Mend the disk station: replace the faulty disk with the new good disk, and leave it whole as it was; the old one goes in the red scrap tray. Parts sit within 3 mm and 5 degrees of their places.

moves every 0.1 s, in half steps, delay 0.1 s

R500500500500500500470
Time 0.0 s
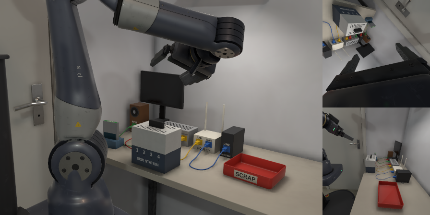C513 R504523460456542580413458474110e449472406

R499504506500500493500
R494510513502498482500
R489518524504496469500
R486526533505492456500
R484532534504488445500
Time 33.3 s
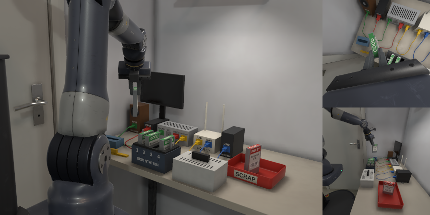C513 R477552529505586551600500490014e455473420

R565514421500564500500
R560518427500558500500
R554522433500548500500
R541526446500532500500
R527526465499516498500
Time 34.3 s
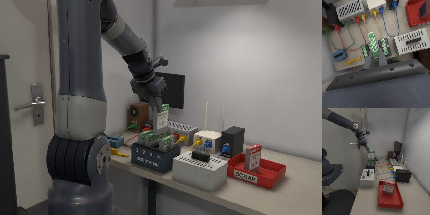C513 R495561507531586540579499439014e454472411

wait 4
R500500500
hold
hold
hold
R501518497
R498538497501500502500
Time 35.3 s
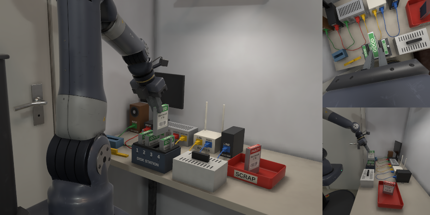C513 R495562507531586540580499439014e454472411

R498548497
R501544497
R501538497
R501532497
R501540497
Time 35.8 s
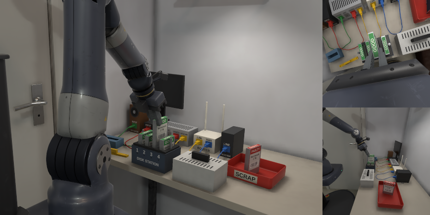C513 R495573506531586541579500439014e456473417

R501554502
R500552500
R500548500
R502536499
R502524499
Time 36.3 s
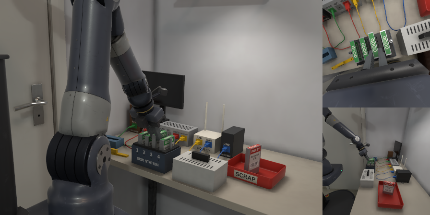C513 R495588507531586540580500439014e459475428

R502510499500500500500
hold
hold
R502498499
hold
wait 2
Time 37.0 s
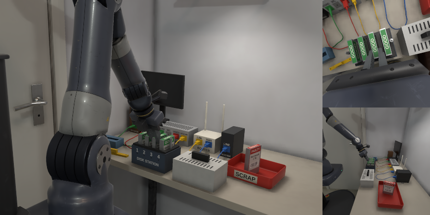C513 R495589507530586540580500439014e459475428

R500500500500500500510
R500500500500500500507
hold
hold
R498492494
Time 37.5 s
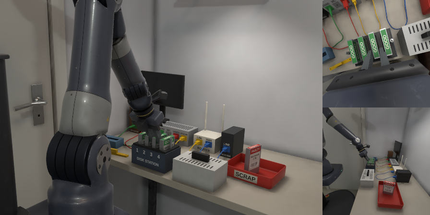C513 R495589507530586540580500439021e459475429

R493478486
R482464480
R467456483500498500500
R450460497
R430478517498494501500
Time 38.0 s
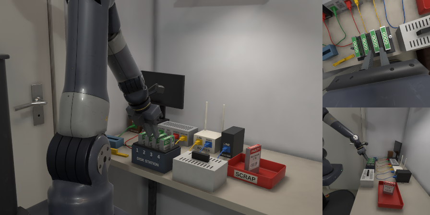C513 R491582504530586541580500440021e456473420

R416498536498492501540
R410518549500490500500
R415530556500490500500
R420538560501490502500
R425544561501490502500
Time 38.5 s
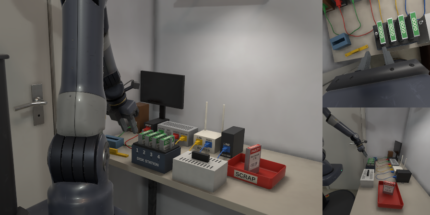C513 R467584516527587542584499446045e451476431

R431552562501490502500
R441556560500490500500
R457558555500492500500
R474552544501494502500
R488542529501496502500
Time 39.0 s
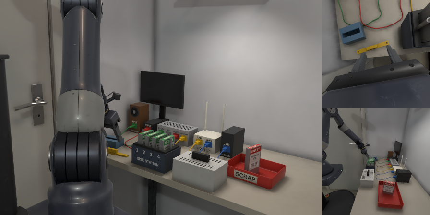C513 R452597531524587544588499453061e446483449

R499526517
R502510506
hold
hold
R502498499
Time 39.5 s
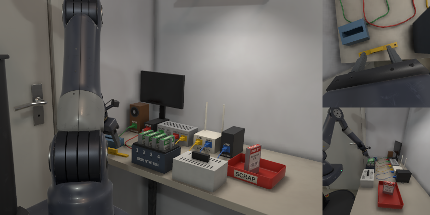C513 R450604535523587544589500454061e445487456

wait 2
R506514506500500500497
R509528513
R510530515
R507520510
R503508505
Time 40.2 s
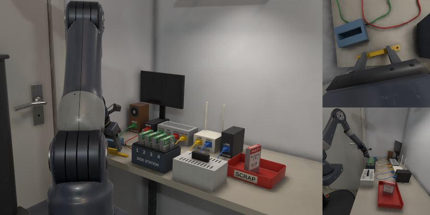C513 R452609538523587544589500454058e445491461

hold
hold
R501500497498500501460
R501500497498500501460
R502498499500500500460
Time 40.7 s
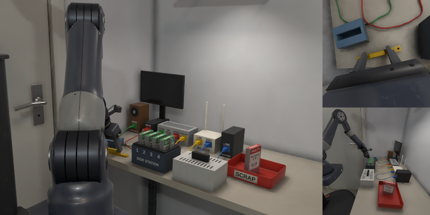C513 R452610539522587544589500454049e445491461

R502498499502500499460
R501498497500500500490
R501498497500498500490
R502498499500500500490
hold
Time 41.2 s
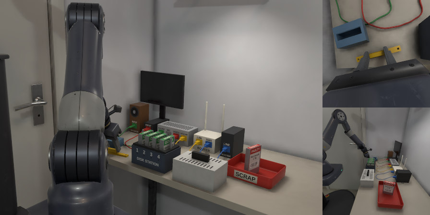C513 R452610539523587544589500454043e445491461

hold
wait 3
R501478497
R502452496
R508426495500502500500
R515408490500506500500
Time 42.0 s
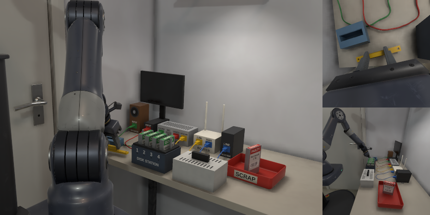C513 R452603538523587544589500454043e446487455

R525402484501508502500
R538404478500508500500
R552412470500508500500
R563424465500508500500
R575438458500508500500
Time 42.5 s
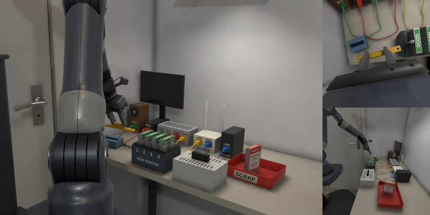C513 R462578533525587542586500448043e451477437

R584450452500508500500
R589468449500508500500
R590484451499508498500
R588502452499508498500
R577516457500508500500
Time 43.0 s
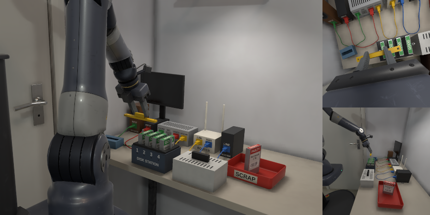C513 R483569521528587541582500443043e455474425

R556526468
R533532481
R515528490
R505520497
R500508500500502500500
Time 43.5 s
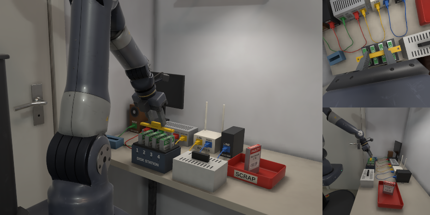C513 R496576514529587540580500440043e458474426

hold
hold
hold
hold
R499510498
R499520498498500501500
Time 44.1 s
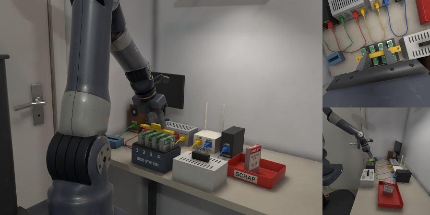C513 R495577514530587539579500439043e458475426

R501524497
R502520499
R501522497500500500500
R502520499
R502510499
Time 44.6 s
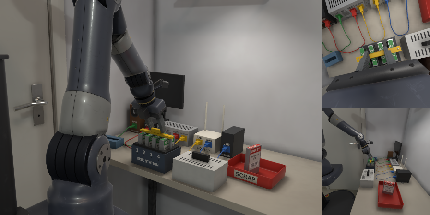C513 R495581514530587539579500439043e459475429

R502498499
R502496499
hold
hold
R500496500500500500515
hold
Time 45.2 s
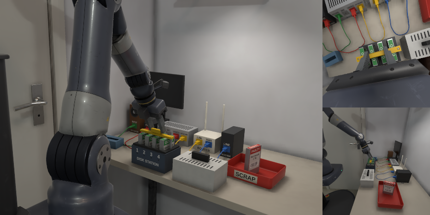C513 R495581514530587539579500439044e459475429

hold
hold
R498490494
R493474486
R497464473
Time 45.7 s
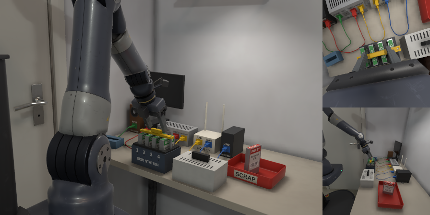C513 R495578513530587539579500439058e458475426

R509464458
R530476444
R553494434
R568510432500500500522
R575520432
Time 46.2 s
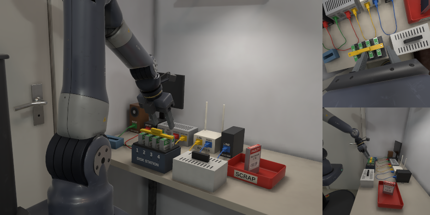C513 R503573500529587539579500439058e456473415

R575526436
R576530441499498498500
R573532447
R564532455
R550530467
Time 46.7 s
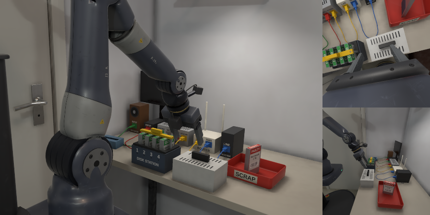C513 R524582483529587539580500440080e462473416

R535524480
R519514490
R509506496
R502500499
hold
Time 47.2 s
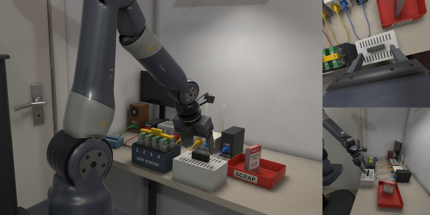C513 R529586480530587539580499440080e466474418

hold
hold
R503512505500500500494
R508522512
R510530515
R509528513
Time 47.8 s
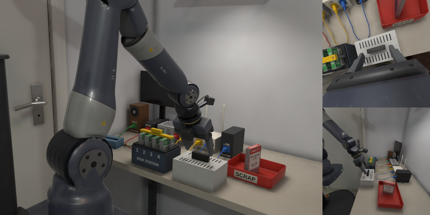C513 R530588481530587539580499440074e469475421

R508522509
R506514506
hold
R500502500
hold
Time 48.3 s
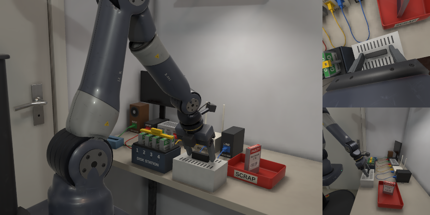C513 R532593484530587539580499440074e474477425

R500500500500500500460
R500498500500500500460
R500498500500500500460
R499498498500500500460
R501500497500500500490
R502500499502500499490
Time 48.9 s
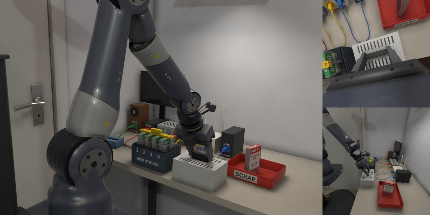C513 R532593484530587539580499440059e473477425

R500500500500500500490
R500500500
hold
hold
hold
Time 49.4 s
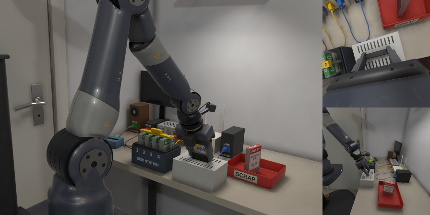C513 R532593484530587539580499440059e474477425

hold
R499478498
R499452498
R497424502
R492406505
R486398512
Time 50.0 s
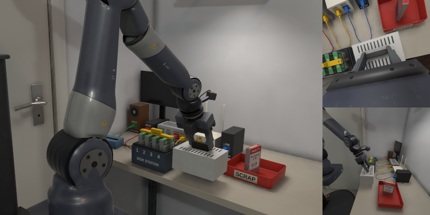C513 R531581484530587539580499440059e468475420

R478398517
R467404526
R455412537
R443428547502502499500
R433444554
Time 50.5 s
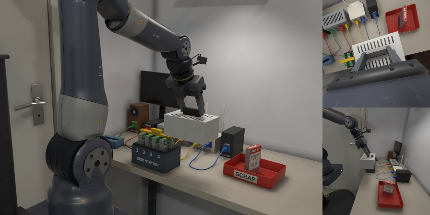C513 R522556492530587539580499440059e455472409

R425466561
R422484563
R424504562501500502500
R429518556
R448526544
